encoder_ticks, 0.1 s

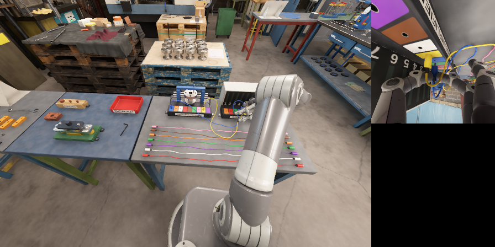R joints 7 48 -36 84 40 108 103, 684 -124 83, 31 71 -63, -93 38 -2, 7, tips 0 -13 159, 30 93 177, 0 17 161, -30 93 177. Torso joints 673. Base. Camera 16 167 677, 63 9 -77, 14 -99 0
2127,2590,1634,3009,2504,3271,3220,7,0,-13,159,30,93,177,0,17,161,-30,93,177,673,0,0,2048

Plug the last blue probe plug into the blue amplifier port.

2128,2595,1636,3009,2507,3268,3215,0,0,0,150,30,94,177,0,-3,149,-30,94,176,673,0,0,2048
